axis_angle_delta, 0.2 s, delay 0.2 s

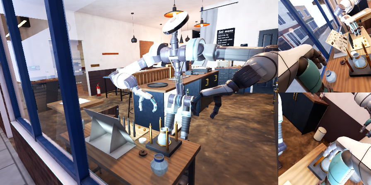R 457 -18 956, -1 3 -100, -29 96 3, 86, tips 21 4 153, 34 111 155, 9 111 154. L 562 431 1051, 13 -23 -96, -47 84 -27, 68, tips 21 -14 153, 34 -102 155, 9 -102 154. Base. Camera 1310 658 1338, -73 -65 -22, -65 76 -6

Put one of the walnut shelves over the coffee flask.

right position: 0.8 -9.8 -0.8; rotation: -0.12 -0.01 -0.99 6.7; gripper: 10.0; thumb: 0.0 -0.7 0.0; index: 0.0 0.6 0.0; middle: 0.0 0.6 0.0
left position: 0.0 0.0 0.0; rotation: 0.75 0.64 -0.17 0.1; gripper: 6.8; thumb: 0.0 0.0 0.0; index: 0.0 0.0 0.0
base: 0.0 0.0 0.0
